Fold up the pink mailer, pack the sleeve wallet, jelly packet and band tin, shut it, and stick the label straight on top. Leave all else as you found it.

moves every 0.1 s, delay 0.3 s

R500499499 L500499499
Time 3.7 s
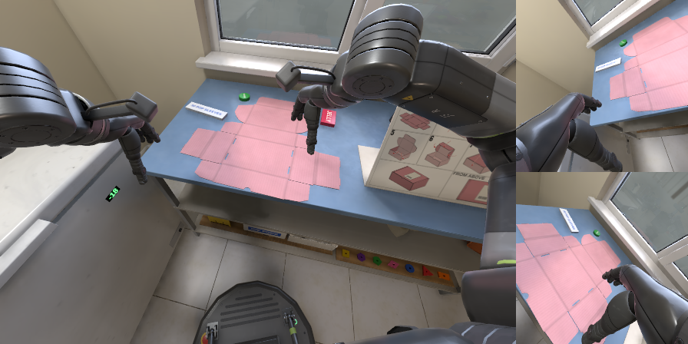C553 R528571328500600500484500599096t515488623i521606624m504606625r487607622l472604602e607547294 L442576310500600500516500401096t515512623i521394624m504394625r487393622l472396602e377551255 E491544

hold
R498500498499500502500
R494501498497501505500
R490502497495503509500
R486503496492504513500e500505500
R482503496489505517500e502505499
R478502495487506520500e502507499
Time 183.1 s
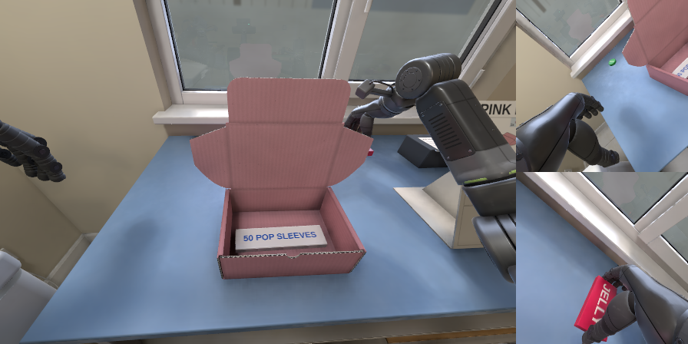C538 R573565363501600501485499599096t515490623i521601625m504601625r487601622l472596606e598559280 L431541280500600500489500401078t515500625i521407626m504407625r487406622l473405607e370534220 E496517

R509480440499479501500
R509479440499479500500
R509479440499479500500e522495476
R507480442498479500500e523489472
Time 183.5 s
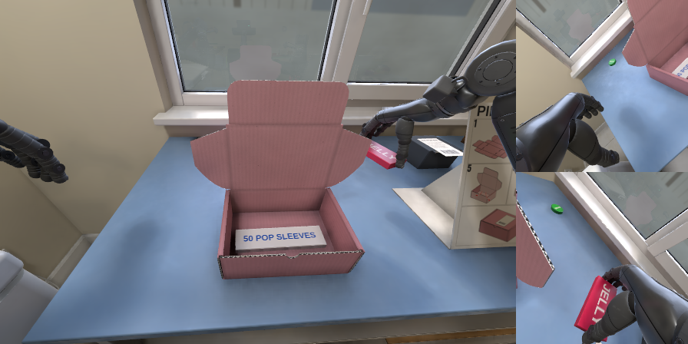C538 R576557340500600502457499590096t515490623i521601625m504601625r487601622l472596606e613561269 L431542281500600500489500401078t515500625i521407626m504407625r487406622l473405607e370534220 E496517

R504481444498479500500e521488472
R496485452499480500500e515489478
R485491461499480500500e507494489
R470499473499479500500e497499505
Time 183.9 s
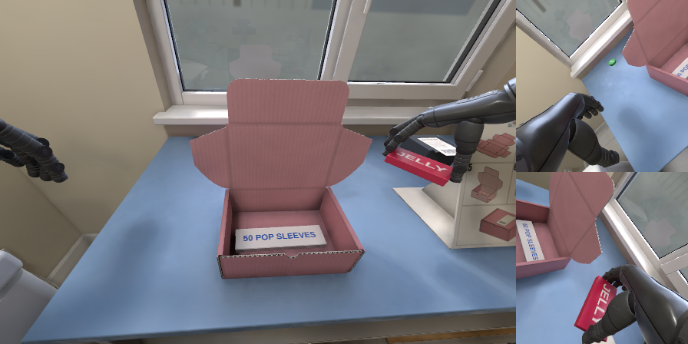C538 R580550316501600501433500574096t515490623i521601625m504601625r487601622l472596606e623559258 L431542281500600500489500401078t515500625i521407626m504407625r487406622l473405607e370534220 E496517

R457506485499479500500e489504517
R447512494499479500500
R442513498499480501500
R440514499500480501500
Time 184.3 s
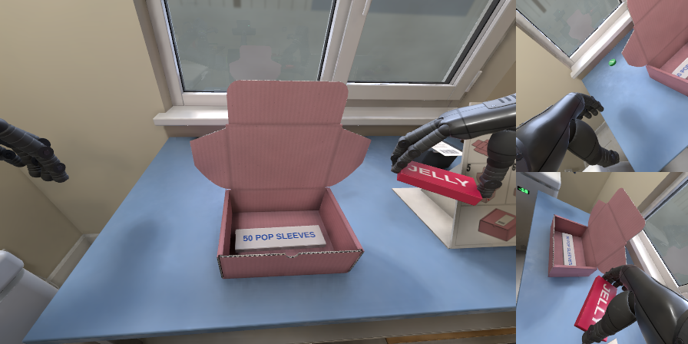C538 R572547302501600501414500552096t515490623i521601625m504601625r487601622l472596606e627557253 L431542281500600500489500401078t515500625i521407626m504407625r487406622l473405607e370534221 E496517

R440514499500480500500
R441514499500480500500
R442514500500480500500
R449518500500482501500
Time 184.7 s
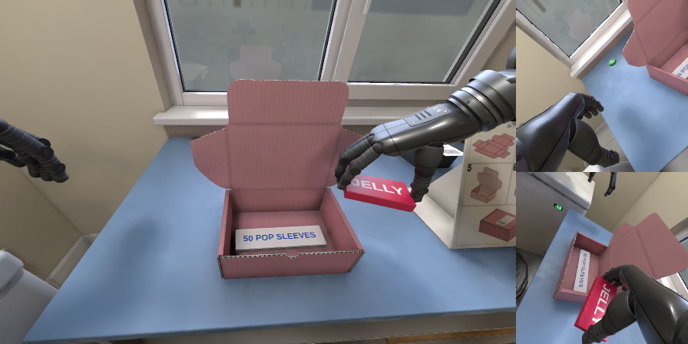C538 R548554301500600501403500525096t515490623i521601625m504601625r487601622l472596606e617560265 L431542281500600500489500401078t515500625i521407626m504407625r487406622l473405607e370534220 E496517

R462524500500487501500
R477532499500492501500e490518504
R490540499e503522495
R499539499
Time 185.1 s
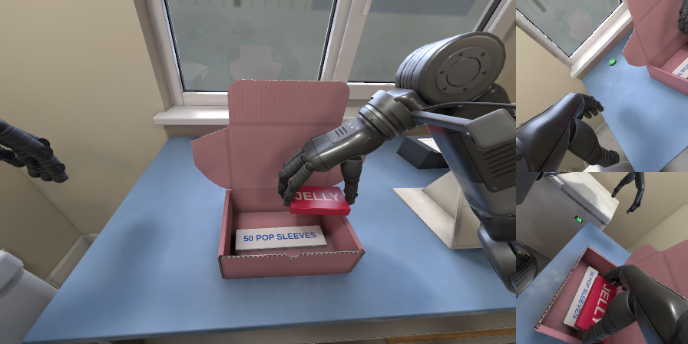C538 R526561301501600500400501498096t515490623i521601625m504601625r487601622l472596606e602563278 L431542281500600500489500401078t515500625i521407626m504407625r487406622l473405607e371534220 E496517

R501532499
R501524499
R501520499
R501514499t499508502i500495501m500498500r500499500
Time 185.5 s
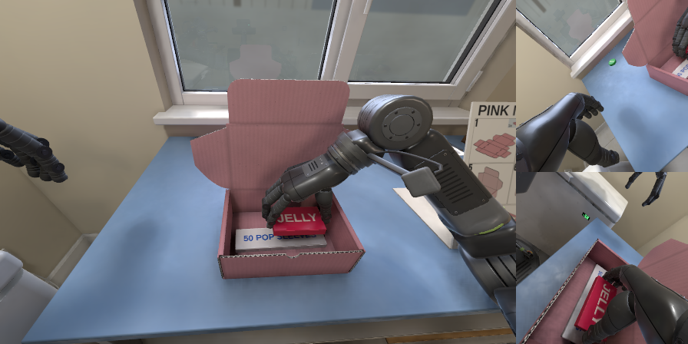C538 R521576301500600500400500494096t515490623i521601625m504601625r487601622l472596606e600571277 L431542281500600500489500401078t515500625i521407626m504407625r487406622l473405607e370534220 E496517

R501506499t499500500i500499500m500499500r500500501
Rt500499500i500501500m500501500r500501500l500501500
Rt500499500i500502500m500502500r500502500
Rt501499500i500502500m500503500r500503500l500502499
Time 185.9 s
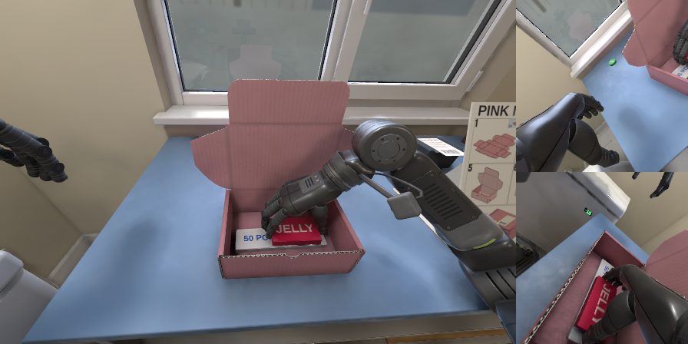C538 R521584301500600501400500494096t515489623i521601625m504601625r487601622l472596606e602576275 L431542281500600500489500401078t515500625i521407626m504407625r487406622l473405607e371534220 E496517

Rt500498500i500502500m500503500r500503500l500503499
Rt500495498i500507497m500507498r500507497l500507496
Rt500497498l500508496
Ri500504498l500509494
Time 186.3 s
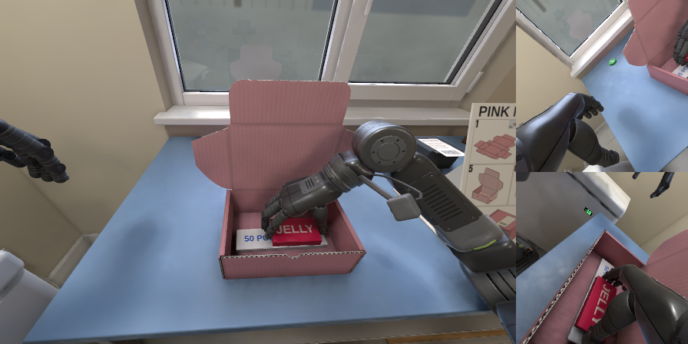C538 R522584301500600501400500494096t515486623i521604625m504604625r487604622l472597606e603576275 L431542281500600500489500401078t515500625i521407626m504407625r487406622l473405607e371534220 E496517

hold
Rt501500500
hold
Rl499504498
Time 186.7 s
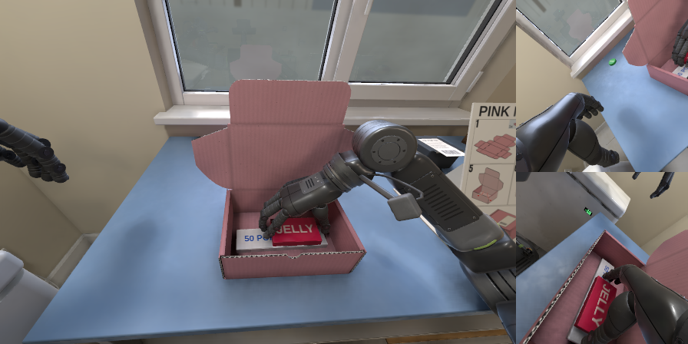C538 R522584301500600501400500493096t515483621i521606624m504610624r487610619l473606601e603576274 L431542281500600500489500401078t515500625i521407626m504407625r487406622l473405607e371534220 E496517

Rt499500500
Rt499500500l499502499
Rl500499500
hold
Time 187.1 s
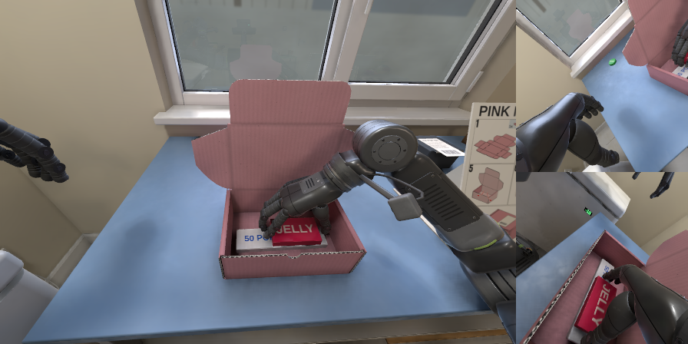C538 R522584301500600501400500493096t516484621i521606624m504610623r487610619l472608600e603576274 L431542281500600500489500401078t515500625i521407626m504407625r487406622l473405607e371534220 E496517

Rl499500500
Rl499502499
R501498499 L504496499
R501481499 L516488499
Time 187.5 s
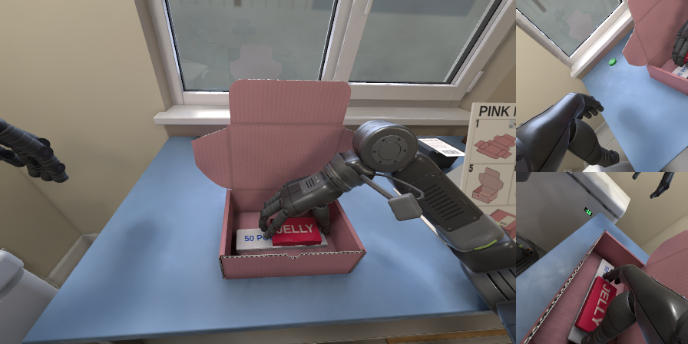C538 R522584301500600501400500493096t515484621i521606624m504610623r487610619l473606601e603576274 L431542281500600500489500401078t515500625i521407626m504407625r487406622l473405607e371534220 E496517

R501461499 L530480499500499500500
R501451499 L536475499
R502454498500501500500t500503502i500496502m500497502r500499501l500495503 L534477498500499500500
R509463494500509500500t500508504i500491502m500491502r500493502l500491505 L522485498
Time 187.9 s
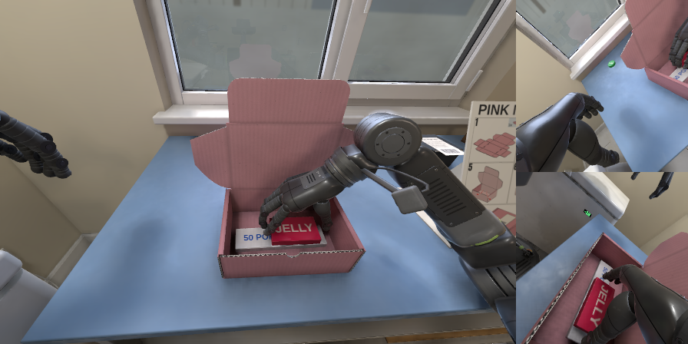C538 R521579301500600500400500494096t515484621i521606624m504610623r487610619l472608600e602575275 L435539281500600500489500401078t515500625i521407626m504407625r487406622l473405607e372532222 E496517

R519474490500518500500t500513503i500488501m500487501r500489502l501490506
R527485487500526500500t500512502i501495500m500488500r500490501l500494503
R531491485500530500500t500505500i501497499m500495500r500493501
R533494484500531500500i500499500m500496501r500494500l500499501
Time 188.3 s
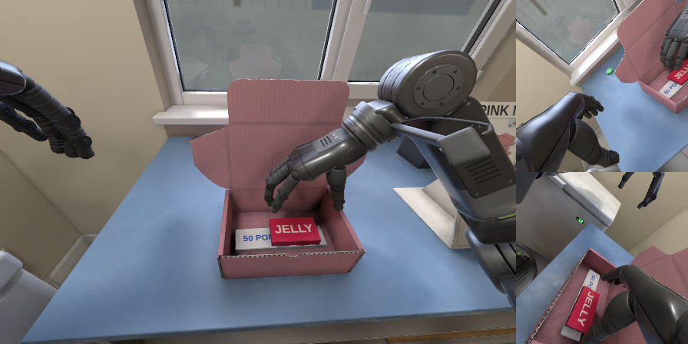C538 R524562300500600500400500502096t515488623i520599626m504604625r487606621l472601604e599565279 L446532280500600500490500400078t515500625i521407626m504407625r487406622l473405607e379522231 E496517

R533495483500532500500t500501500m500498500l500498501e535489468
R533495483500532500500t500503500i500498500m500499500r500497500 Le500498498
R531495484500530500500t500508501i500496500m500499500
R519496490500519500500t500502500i501500500
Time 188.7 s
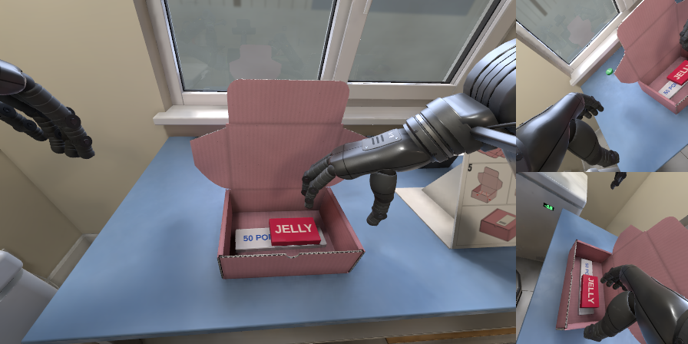C538 R536558294500600500410500543082t515497624i521594625m504595626r487596621l472597606e613561269 L446532281500600500490500400078t515500625i521407626m504407625r487406622l473405607e379522231 E496517

Ri500502500l500499501
R500500500i500502500
L500500500
hold
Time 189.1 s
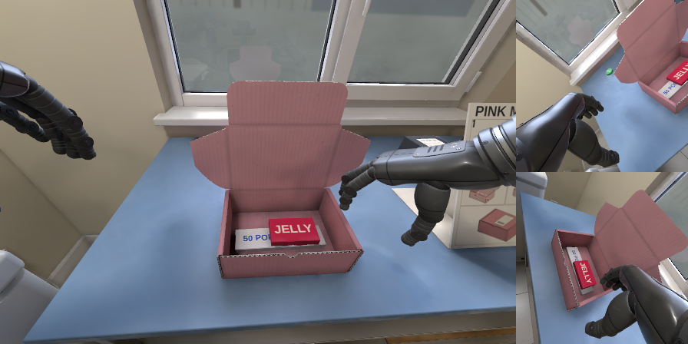C537 R546557290500600501430499571076t515502625i521592626m504593626r487594621l472595607e623557258 L446532281500600500490500400078t515500625i521407626m504407625r487406622l473405607e378522231 E496517

Rl500502499 B500500496
B500501483
B501501465
B502502449
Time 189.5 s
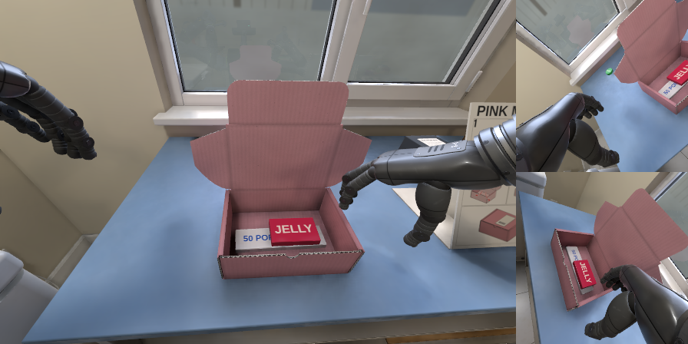C538 R547557289500600501430500571078t515500624i521593625m504593626r487594621l473593608e623557258 L446532281500600500490500400078t515500625i521407626m504407625r487406622l473405607e379522230 E496517

B502502440
B502503436
B501502438
B501502444
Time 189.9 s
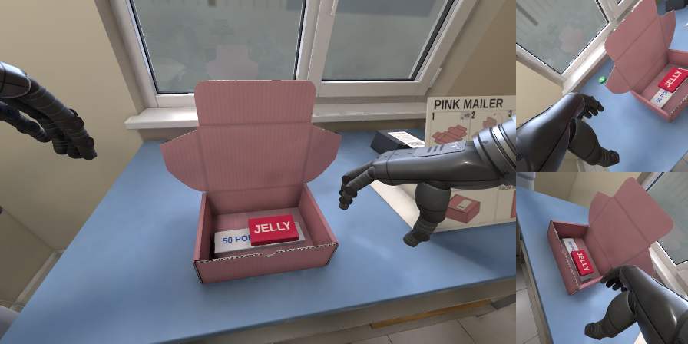C538 R547557290500600501430500571078t515500624i521593625m504593626r487594621l473593608e622557261 L446532281500600500490500400078t515500625i521407626m504407625r487406622l473405607e378522227 E496517

B501502459
B501501476
hold
hold
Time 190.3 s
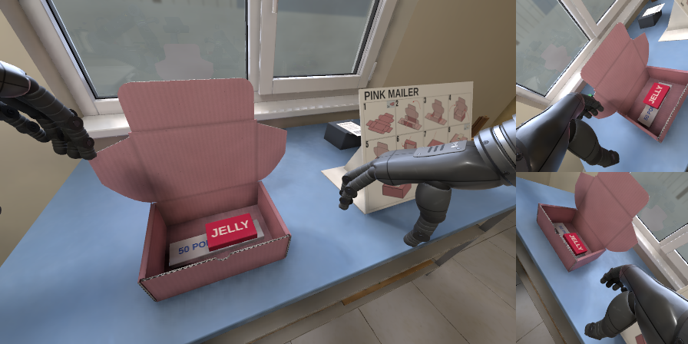C537 R546557289500600501430500571078t515500624i521593625m504593626r487594621l473593608e622557260 L446532281500600500490500400078t515500625i521407626m504407625r487406622l473405607e378522228 E496517

hold
hold
hold
hold
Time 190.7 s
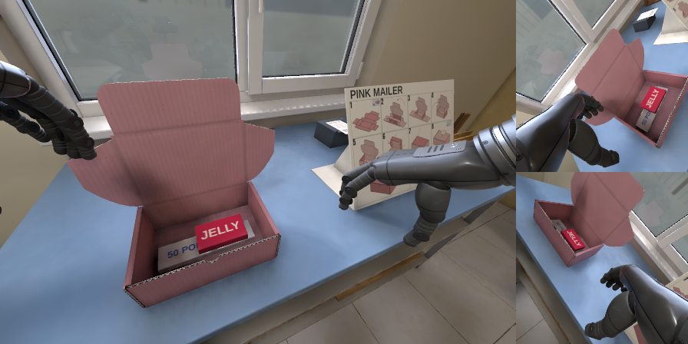C538 R546557289500600501430500571078t515500624i521593625m504593626r487594621l473593608e623557258 L446532281500600500490500400078t515500625i521407626m504407625r487406622l473405607e379521230 E496517

Rt500499500i500502500m500501500
Rt500495500i500506500m500504500r500502500
Rt500491500i500509500m500508500r500506500l499505498
Rt500491499m500511500r500507500l499509496
Rt500493498i500504499r500509500l499509496
Rt500496499i500503499m500505500r500505500l500507496
Rr500505500
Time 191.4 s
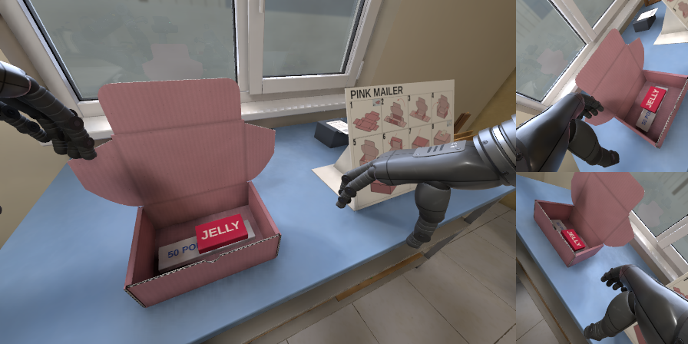C538 R546557290500600501430500571089t515495624i521600626m504597626r487596622l473594608e623557258 L446532281500600500490500400078t515500625i521407626m504407625r487406622l473405607e379522230 E496517

hold
hold
L475506498500501502500t500503500i500497500m500497500r500497500l499497499
L450513497501501504500t500506500i500494500m500494500r500494500l499495498
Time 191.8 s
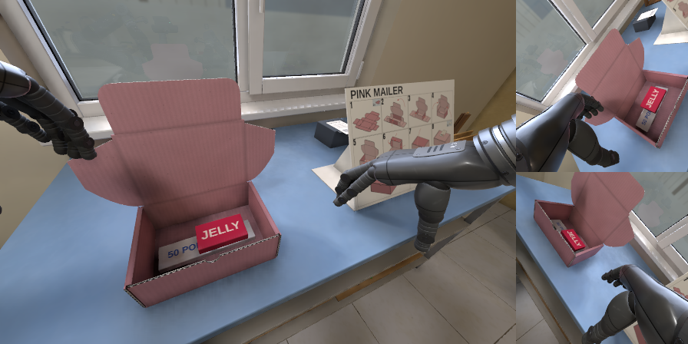C538 R546557290500600501430500571096t515488623i521604625m504606626r487605622l473602604e623557258 L446532281500600500490500400078t515500625i521407626m504407625r487406622l473405607e379522230 E496517

L437518497501501504500
L438518497501502505500l500498499
L444517501501502505500
L449517507501502505500
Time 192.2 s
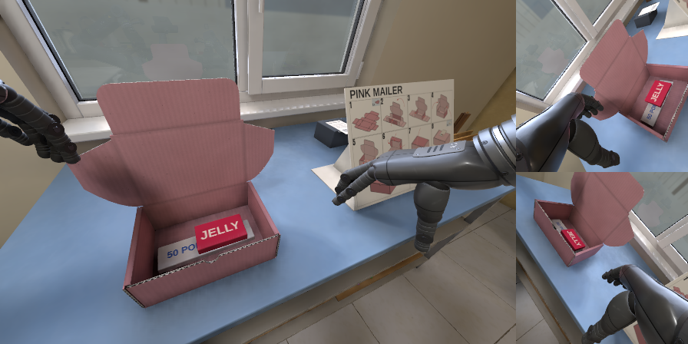C538 R546557290500600500430500571096t515488623i521605624m504606626r487607622l473602604e623557258 L439534281498600500490500401081t515501625i521405626m504405625r487404622l472404606e374527226 E496517

L461517520501502505500e495514487
L475516532501501506500e500503502
L490516545501501506500e504495517
L501516555501502505500
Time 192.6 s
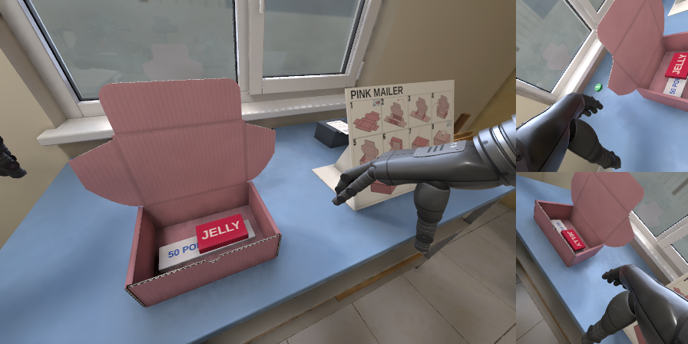C537 R547557290500600501430500571096t515488623i521605624m504606626r487607622l473602604e624557258 L412543281491600502487501401090t515506625i521401626m504401625r487400622l472401605e367541213 E496517

L506515560501502505500
L507515562502502505500
L508515562502502505500
L508516562502501505500e521493542
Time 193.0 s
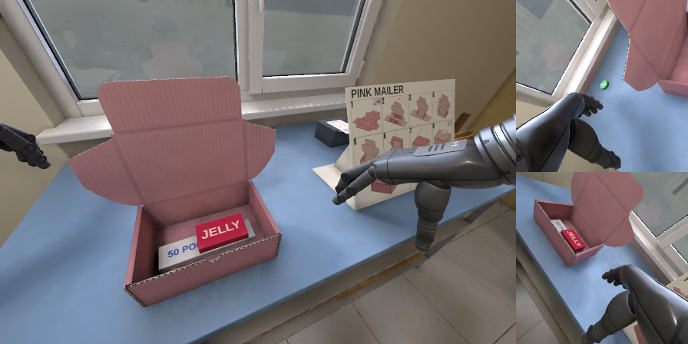C538 R547557289500600501430500571096t515488623i521605624m504606626r487607622l473602604e624557258 L405549298484599503484500401090t515506625i521401626m504401625r487400622l472401605e368540218 E496517

L509516563502501505500e525492544
L508515562502502505500
L508515562502502505500
L508515562503502505500
